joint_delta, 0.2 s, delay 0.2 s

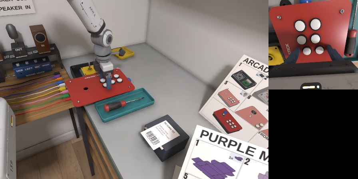R joints -31 48 100 0 31 -149, 533 282 60, 1 1 -100, 0 -100 -1, 86. Torso joints 570. Base. Camera 319 -346 554, 40 66 -63, 88 -48 6

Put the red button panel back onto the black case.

R500502498497502498460 B500500500
